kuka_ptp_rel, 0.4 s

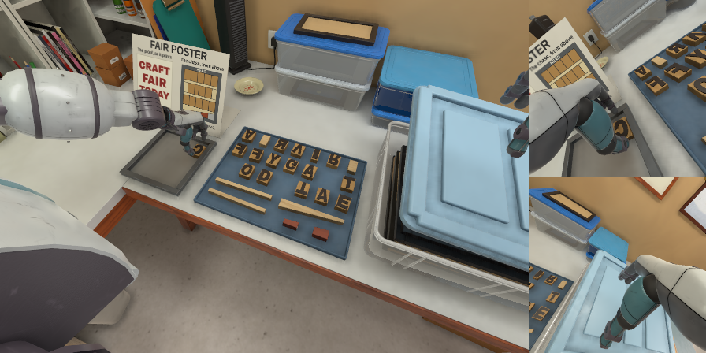R joints 92 49 -54 124 58 -99 60, 651 -168 1199, 0 0 -100, 100 0 0, 119, tips 21 -14 152, 30 130 154, 6 130 155. L joints 60 88 -71 109 43 -33 54, 577 552 843, 1 -1 -100, -99 -10 -1, 37, tips 21 -19 153, 21 -98 155, 8 -54 92. Torso joints 504. Camera 164 37 1465, 52 30 -80, 50 -87 0

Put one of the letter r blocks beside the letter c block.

R: PTP_REL {A1 0.04, A2 -0.07, A3 -0.03, A4 -0.04, A5 -0.02, A6 -0.05, A7 0.01}
L: PTP_REL {A1 3.44, A2 -3.91, A3 1.97, A4 -2.64, A5 26.47, A6 1.41, A7 -40.97}
L: GRIP(36.4)
